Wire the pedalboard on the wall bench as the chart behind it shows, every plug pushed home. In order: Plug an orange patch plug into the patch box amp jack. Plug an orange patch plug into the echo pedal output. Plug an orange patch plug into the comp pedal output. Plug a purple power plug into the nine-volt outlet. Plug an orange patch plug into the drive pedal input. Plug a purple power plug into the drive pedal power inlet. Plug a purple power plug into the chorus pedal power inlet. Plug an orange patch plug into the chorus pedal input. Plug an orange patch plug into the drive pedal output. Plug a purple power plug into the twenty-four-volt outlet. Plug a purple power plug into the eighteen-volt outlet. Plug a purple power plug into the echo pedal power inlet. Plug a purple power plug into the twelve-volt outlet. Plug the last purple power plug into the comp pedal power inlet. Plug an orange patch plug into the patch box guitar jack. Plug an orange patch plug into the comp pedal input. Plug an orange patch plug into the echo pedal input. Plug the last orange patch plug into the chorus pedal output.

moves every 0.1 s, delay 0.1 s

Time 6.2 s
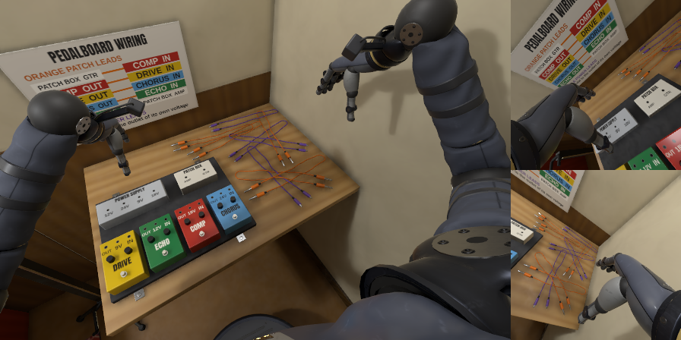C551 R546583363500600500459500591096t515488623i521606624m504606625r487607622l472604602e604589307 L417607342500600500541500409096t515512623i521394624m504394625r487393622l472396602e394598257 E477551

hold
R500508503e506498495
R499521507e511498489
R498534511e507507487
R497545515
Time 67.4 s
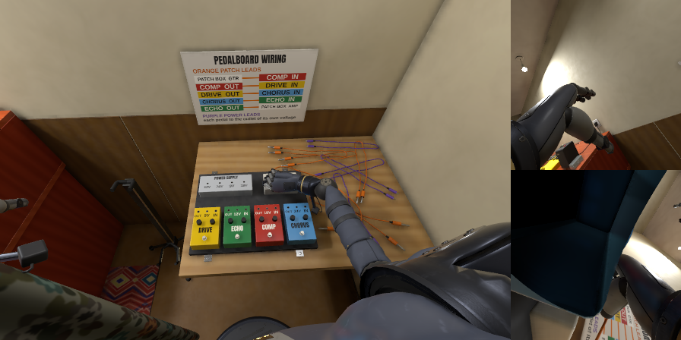C551 R514674379463536585408497461003t516535604i518560610m507545563r490543555l478542551e568634275 L387583306465550579520587454096t515512623i521394624m504394625r487393622l472396602e397618186 E477551

R507495485t498480506i497520499m500499506r500498506l501498505
R509488483496500498500t500484506i498517502m500500506r500498504l501497506
R508481484491500496500t500489503i498509502m499500506r500498506l501499503
R504476488488500495500m499499505r500499505l500500502
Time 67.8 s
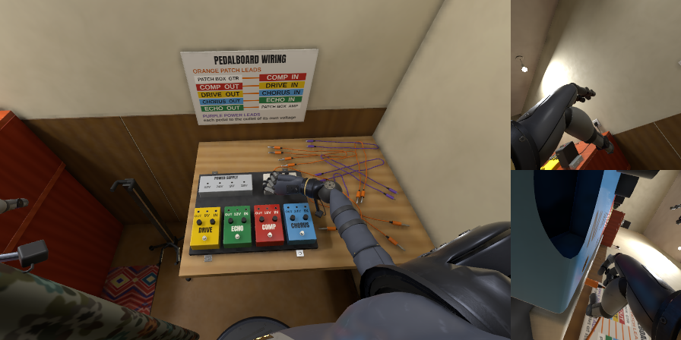C551 R516672374463539585408498461029t514517609i516578609m507544568r490541560l478540555e573634269 L387583306465550579520587454096t515512623i521394624m504394625r487393622l472396602e397618186 E477551

R502474493486500494500m500499504l500500502
R501474497484500494500
R500476499484500494500m500500501r500500502
R500478499484500494500l501500501
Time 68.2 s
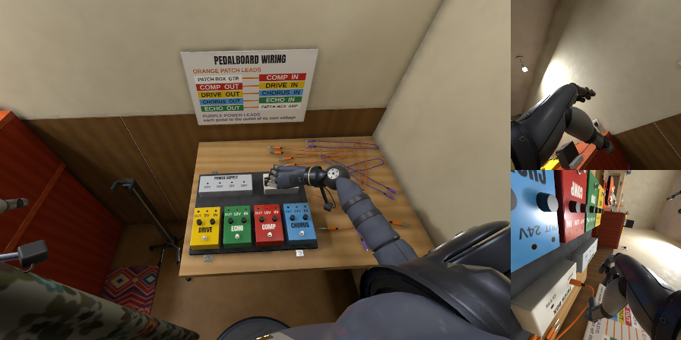C551 R518660370469561573408498462034t515514609i515581610m506544574r490540565l478540558e585628275 L387583306465550579520587454096t515512623i521394624m504394625r487393622l472396602e397618186 E477551

R500479499484500494500
R500478499484500493500
R500478500484500493500l500499501
R500479500484500494500
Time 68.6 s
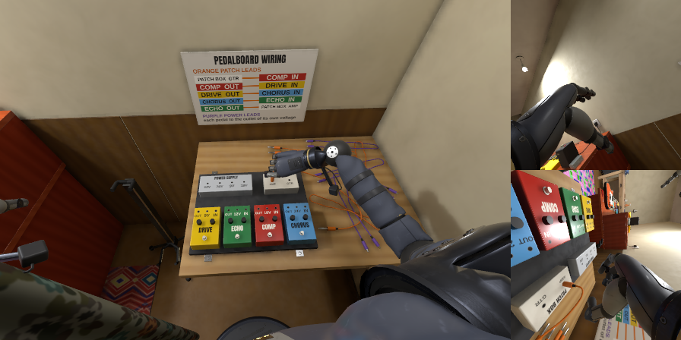C551 R518652369475577559407499462034t515514609i515581610m506544574r490540566l479540559e588623284 L387583306465550579520587454096t515512623i521394624m504394625r487393622l472396602e397618186 E477551

R500480500485500494500
R500483500488500495500
R500488499491500497500
R500494499495499498500
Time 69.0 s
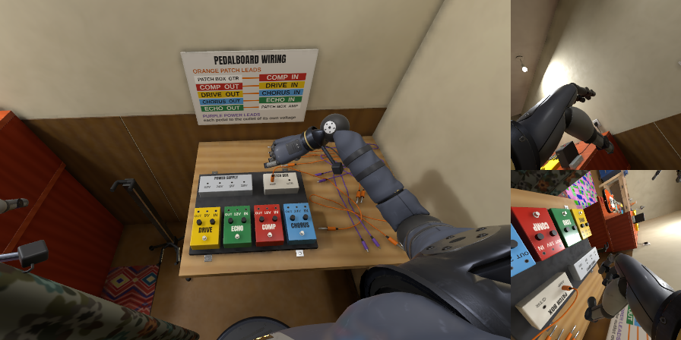C551 R518644368483590541407499463034t515514609i515581610m506544574r490540566l478539559e587618295 L387583306465550579520587454096t515512623i521394624m504394625r487393622l472396602e397618186 E477551

R500498500
R500500501500500500500
hold
R502500499t501504497i501495497
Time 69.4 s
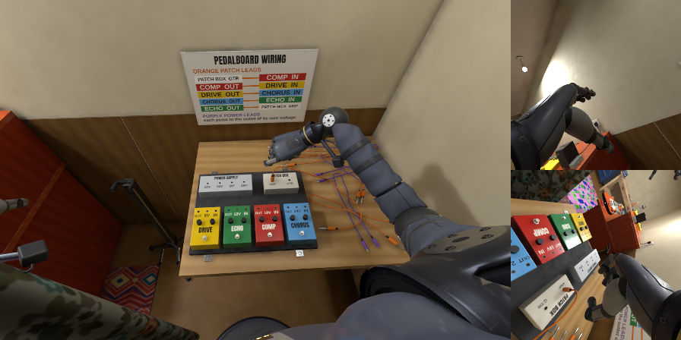C551 R518643368484592537407499463034t515514609i515581610m506544574r490540566l478539559e586616298 L387583306465550579520587454096t515512623i521394624m504394625r487393622l472396602e397618186 E477551

R512501494497500499500t502512498i502488498
R523501489493500497500t502512498i502488498
R534502483490500496500t501511499i501490499
R542503479489500496500t500502498i501497498r500500499l501500499
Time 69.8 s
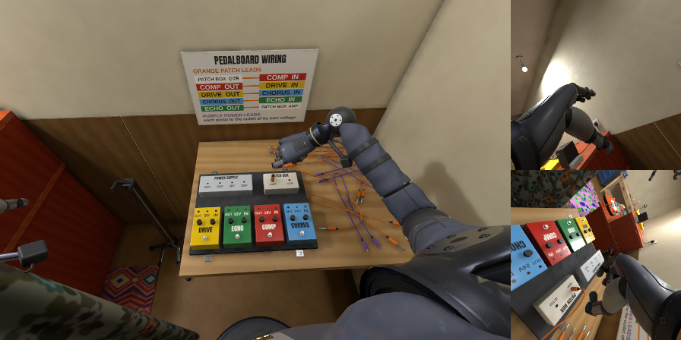C551 R526644364487594531407499463017t517524607i517569608m506544574r490540566l478539559e590615296 L387583306465550579520587454096t515512623i521394624m504394625r487393622l472396602e397618186 E477551

R545503478488500495500t499496500i500497500r500500499l501500500
R544504479487500495500t500502500r500500499
R544504479487500495500t501503499i501494498m500500499l500500499
R544504479487500495500t501501500i500499500m500500501r500500501l500500501e519488489
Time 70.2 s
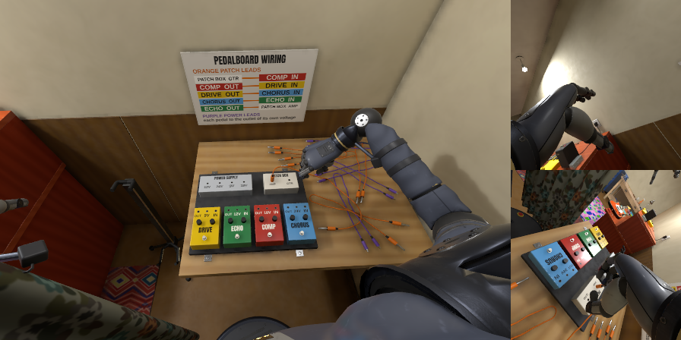C551 R545645354494599513407499463014t516526606i517566608m506544574r490540566l479539559e600610292 L387583306465550579520587454096t515512623i521394624m504394625r487393622l472396602e397618186 E477551

R544503478487500495500t501502499i501497499m500500501r500501500l500500501e517488489
R544504478487500495500t501508498i501492498m500500498r500501498l500501499
R545504478487500494500t500501500i500499500m500501500r500500499l500501500
R545504478487500494500t500499501i499503501m500500501r500499501l500500501e522475493
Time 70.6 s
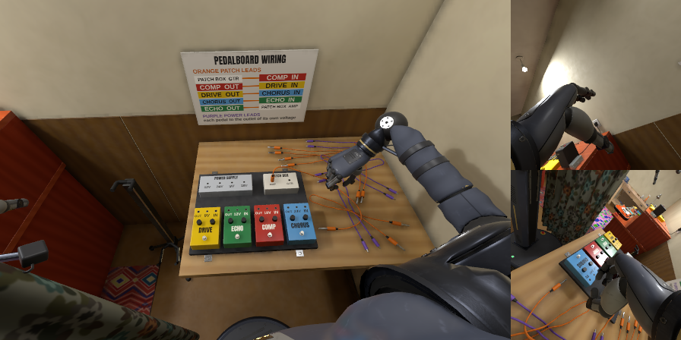C551 R565647344501600494407499463005t518531605i519559606m506543573r490541565l479539559e609604286 L387583306465550579520587454096t515512623i521394624m504394625r487393622l472396602e397618186 E477551

R544504479487499495500i499506502m500500502l500499501e524466496
R543505479487499495500t500499501r500500501e519468498
R541512480488500495500e511480498
R538521481488500495500e506486501
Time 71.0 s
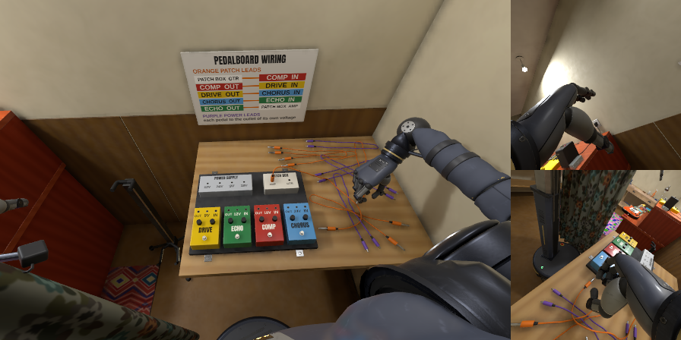C551 R587650333510596474407499463010t518529606i518565607m506543575r490540566l478539560e619590284 L387583306465550579520587454096t515512623i521394624m504394625r487393622l472396602e397618186 E477551

R529533485490500496500e497501507
R519542491492500496500
R509549496494500497500
R502549499497500498500
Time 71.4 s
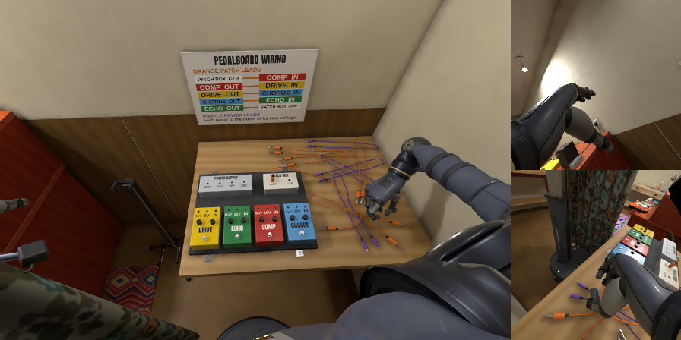C551 R597667328514591461407499464010t518529606i518565607m506543575r490540566l478539560e614596287 L387583306465550579520587454096t515512623i521394624m504394625r487393622l472396602e397618186 E477551

R498540500498499499500
R498529501499499499500
R499515501
hold
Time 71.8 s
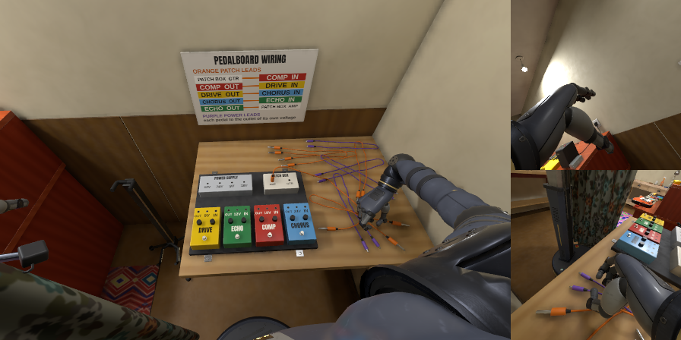C551 R597680328515590459407499463010t518529606i518565607m506544575r490540566l478539560e607603291 L387583306465550579520587454096t515512623i521394624m504394625r487393622l472396602e397618186 E477551

hold
hold
R505513488500495500500
R510525477500491500500
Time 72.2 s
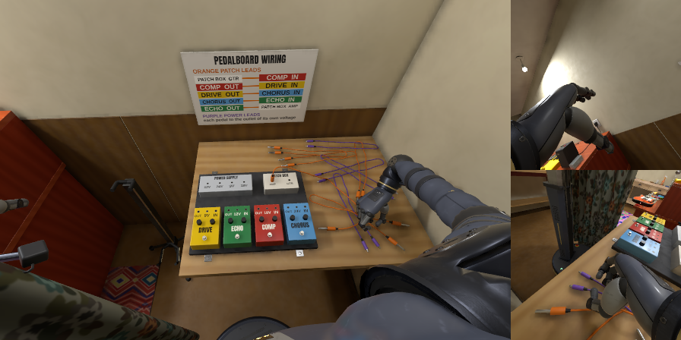C551 R597681328516590460407500462010t518529606i518565607m506543575r490540566l478539560e606604291 L387583306465550579520587454096t515512623i521394624m504394625r487393622l472396602e397618186 E477551

R508526480500494500500
R505521489
R502515495
R501509497
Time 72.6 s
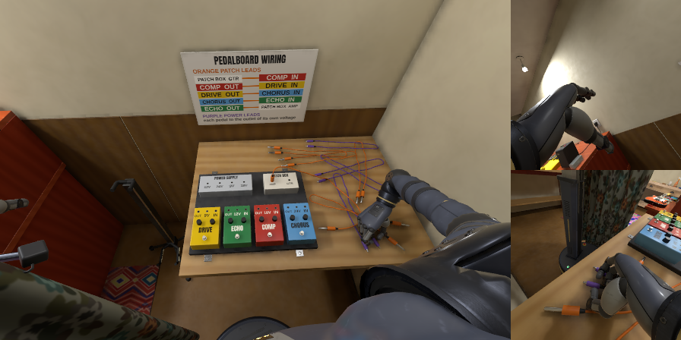C551 R601692320519590461410500456010t518529606i518565607m506543575r490540566l478539560e604608290 L387583306465550579520587454096t515512623i521394624m504394625r487393622l472396602e397618186 E477551

R500506498
R500504499
R500503499
hold
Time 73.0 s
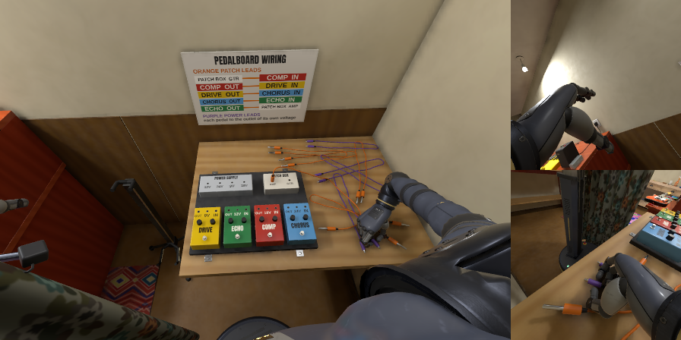C551 R601693320519590461410500456010t518529606i518565607m506543574r490540566l478539560e603608290 L387583306465550579520587454096t515512623i521394624m504394625r487393622l472396602e397618186 E477551

hold
Rt499504501i500496501
hold
Ri500495500
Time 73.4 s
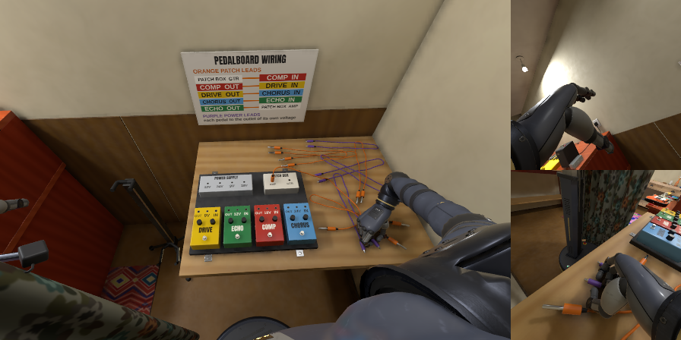C551 R601693320519590461410500455008t518530606i518563608m506543574r490540566l478539560e604608290 L387583306465550579520587454096t515512623i521394624m504394625r487393622l472396602e397618186 E477551

R501503499t499503500i500495500
Ri500495500
Rt499499500i500495500
R500503499t499496500i500495500
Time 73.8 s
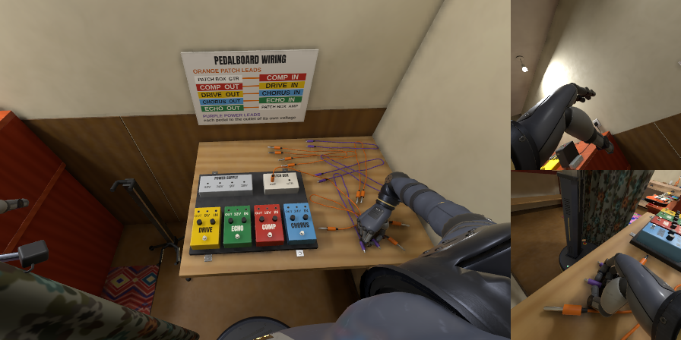C551 R601693320519590461410500456002t518534606i518558608m506543574r490540566l478539560e604608290 L387583306465550579520587454096t515512623i521394624m504394625r487393622l472396602e397618186 E477551

Rt499499500i500499500
Rt500503500i501498499m500500498r500500499l501501499
Rt500505499i500497498m500500497r500500497l501500497
Rt500505499m500500497
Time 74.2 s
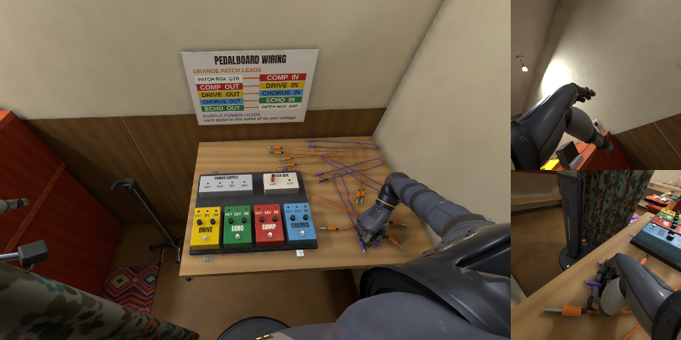C551 R601693320519590461410500456002t518533605i519556607m506543573r490540566l479539559e603608290 L387583306465550579520587454096t515512623i521394624m504394625r487393622l472396602e397618186 E477551

Rt500504499m500500497r500500497l501500497
Ri501497499m500500497r500500497l501500497
Ri501496499m500500497r500500497
Rm500500497r500500497l500500498
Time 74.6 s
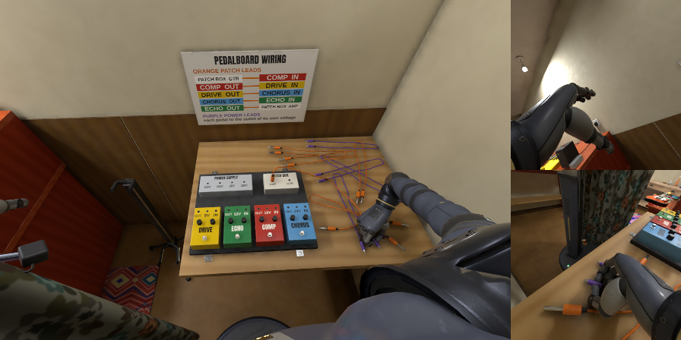C551 R601693320519590461410500456000t519535605i519556607m506543569r490540561l479539555e603608290 L387583306465550579520587454096t515512623i521394624m504394625r487393622l472396602e397618186 E477551

Rm500500497r500500497l500500498
hold
Rt499505498i500496498m500500497r500501498l500501498
R500500499500499500500t500510495i501490495m500501498l500501499
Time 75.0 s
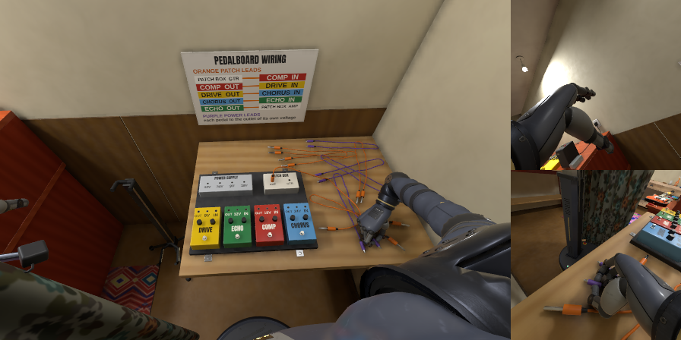C551 R601693320519590461410500456000t519535605i519555607m506544566r491540558l479539553e603608290 L387583306465550579520587454096t515512623i521394624m504394625r487393622l472396602e397618186 E477551

R500497499t501517491i503485490r499502500l500501500
R499492500t502518490i504484489m500501499r499501499l500501499
R499488502t502515493i503486492m500501498
R498486503t501510495i502490494r500501498
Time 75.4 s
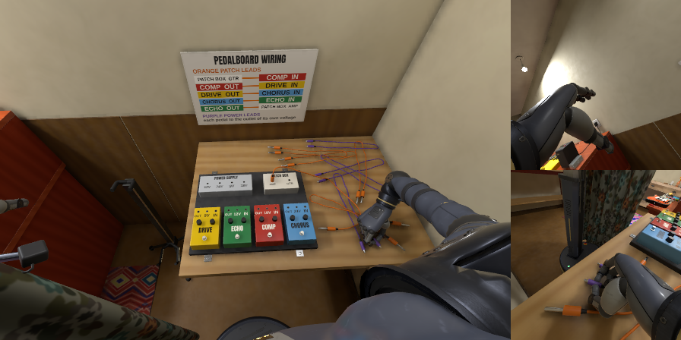C551 R601691320520590461411500455000t518536606i519555607m506545564r490541558l479541552e605607289 L387583306465550579520587454096t515512623i521394624m504394625r487393622l472396602e397618186 E477551

R498486504t501509496i502491495l500501499
R499490503
Rr500501499
hold
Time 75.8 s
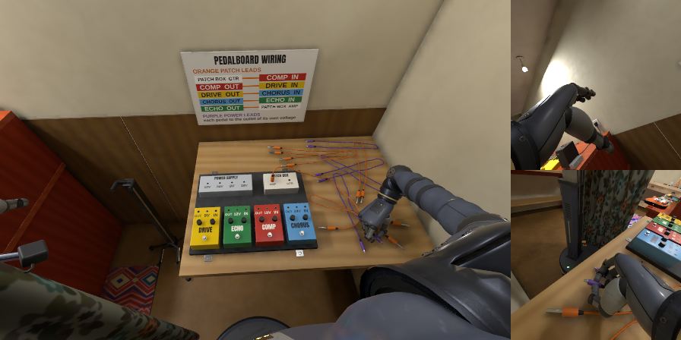C551 R600686321520590461411500455000t518536606i520555608m506545562r490542556l478542551e607605288 L387583306465550579520587454096t515512623i521394624m504394625r487393622l472396602e397618186 E477551

hold
R497500501500504500500
R494499501500509500500
R492499501500514500500
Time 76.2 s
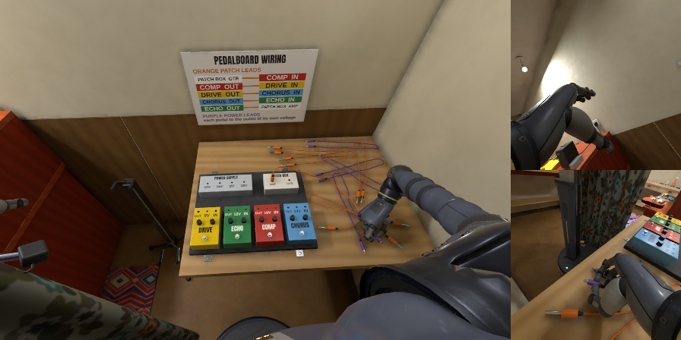C551 R599686321517590460408500461000t518536606i520555608m506545562r490543556l478542551e608605287 L387583306465550579520587454096t515512623i521394624m504394625r487393622l472396602e397618186 E477551

R491499501500517500500
R490499502500518500500
R490500501500518500500
R490500501500518500500
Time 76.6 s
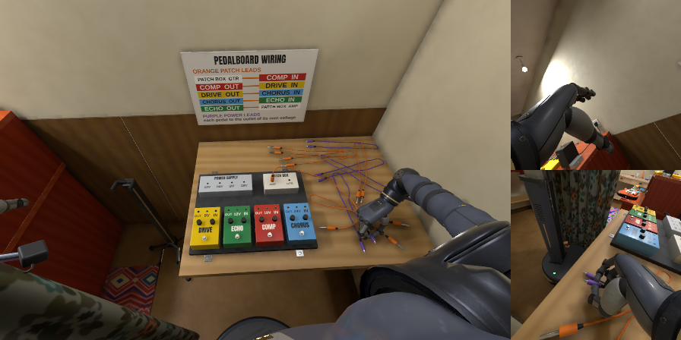C551 R594686322506590457401500486000t518536606i520555608m506545562r490543556l478542551e610606283 L387583306465550579520587454096t515512623i521394624m504394625r487393622l472396602e397618186 E477551

R490500501500518500500e508498487
R490500502500518500500
R490500503500518500500
R490500504500518500500
